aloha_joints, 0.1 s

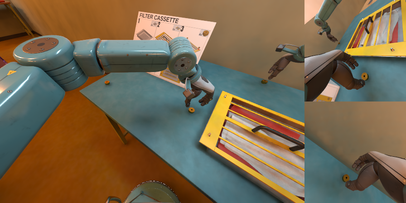R joints 116 53 -113 38 86 -55 33, 653 -632 61, 1 0 -100, 73 -68 1, 46, tips 15 17 124, 24 77 125, 6 77 125. L joints 110 -1 -91 86 89 -53 13, 456 -173 60, 0 0 -100, -22 97 0, 46, tips 15 -16 124, 24 -77 125, 7 -77 125. Torso joints 189. Base. Head 0 50. Camera 198 0 377, 64 0 -77, 0 -100 0
[1.919, -0.013, -1.594, 1.509, 1.548, -0.923, 0.221, 0.48, 0.015, -0.016, 0.124, 0.024, -0.077, 0.125, 0.007, -0.077, 0.125, 2.029, 0.922, -1.981, 0.662, 1.506, -0.958, 0.569, 0.48, 0.015, 0.017, 0.124, 0.024, 0.077, 0.125, 0.006, 0.077, 0.125, 0.189, 0.000, 0.000, 0.000, 0.000, 0.871]

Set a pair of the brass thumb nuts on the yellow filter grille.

[1.901, -0.013, -1.606, 1.512, 1.529, -0.910, 0.225, 0.47, 0.015, -0.017, 0.124, 0.023, -0.078, 0.126, 0.007, -0.077, 0.125, 2.008, 0.925, -1.977, 0.667, 1.502, -0.940, 0.580, 0.48, 0.015, 0.016, 0.125, 0.024, 0.078, 0.125, 0.006, 0.078, 0.125, 0.189, 0.000, 0.000, 0.000, -0.002, 0.872]
